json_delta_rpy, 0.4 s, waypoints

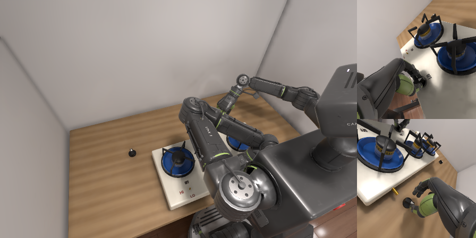R 491 -99 59, 0 0 -100, -33 94 0, 27, tips 15 26 124, 23 68 125, 6 68 125, -10 40 66, -21 39 59. L 185 81 85, 0 0 -100, -10 -99 0, 11, tips 15 -33 124, 24 -59 125, 7 -59 125, -10 -40 66, -21 -39 60. Base. Camera -42 421 799, 61 -27 -74, -37 -93 3

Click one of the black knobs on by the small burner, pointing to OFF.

{"right": {"position": {"x": 0.1, "y": 0.1, "z": -0.1}, "thumb": {"thumb_x": 0.2, "thumb_y": -0.1, "thumb_z": 0.0}, "index": {"index_x": 0.0, "index_y": 0.1, "index_z": 0.0}, "middle": {"middle_x": 0.0, "middle_y": 0.1, "middle_z": 0.0}, "ring": {"ring_x": -0.1, "ring_y": 0.0, "ring_z": -0.6}, "little": {"little_x": 0.4, "little_y": 0.6, "little_z": -0.6}}, "left": {"position": {"x": 0.6, "y": -0.3, "z": -5.5}, "rotation": {"roll": 0.1, "pitch": 0.1, "yaw": 4.2}, "grip": 0.00, "thumb": {"thumb_x": 1.0, "thumb_y": -12.7, "thumb_z": -4.1}, "index": {"index_x": -1.0, "index_y": 5.8, "index_z": -2.2}, "middle": {"middle_x": -1.1, "middle_y": 6.6, "middle_z": -3.0}, "ring": {"ring_x": 0.0, "ring_y": -0.3, "ring_z": -4.7}, "little": {"little_x": 1.3, "little_y": 0.0, "little_z": -4.2}}, "base": {"forward": 0.0, "left": -0.1, "turn_left": 0.0}}
